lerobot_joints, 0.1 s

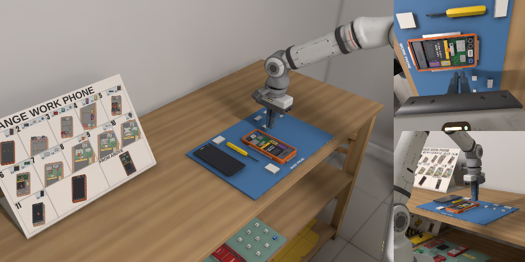R joints 10 26 99 -1 55 -82, 587 -97 61, 1 -2 -100, 95 -30 1, 4. Torso joints 347. Camera 306 948 775, 39 -72 -58, -88 -47 0
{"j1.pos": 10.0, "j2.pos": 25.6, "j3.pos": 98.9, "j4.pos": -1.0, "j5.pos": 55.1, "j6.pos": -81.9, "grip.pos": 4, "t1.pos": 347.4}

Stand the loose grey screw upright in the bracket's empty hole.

{"j1.pos": 5.4, "j2.pos": 25.5, "j3.pos": 99.0, "j4.pos": -2.4, "j5.pos": 54.9, "j6.pos": -76.6, "grip.pos": 4, "t1.pos": 347.4}
